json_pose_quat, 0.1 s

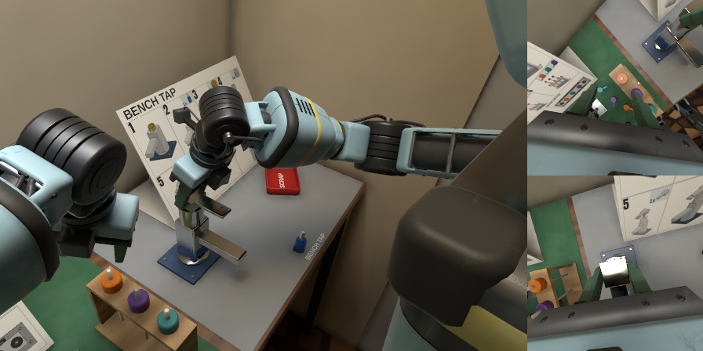R 520 -12 178, 34 9 -94, 22 -97 -1, 43. L 454 195 241, 31 -4 -95, -65 -74 -19, 62. Base. Camera 79 288 654, 52 -59 -62, -70 -71 9
{"right": {"position": [0.520, -0.012, 0.178], "rotation": [0.024, -0.978, -0.110, -0.177], "gripper": 0.043}, "left": {"position": [0.454, 0.195, 0.241], "rotation": [0.040, -0.920, 0.358, -0.154], "gripper": 0.062}, "base": [0.000, 0.000, 0.000]}

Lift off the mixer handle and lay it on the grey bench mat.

{"right": {"rotation": [0.025, -0.978, -0.111, -0.177], "gripper": 0.032}}
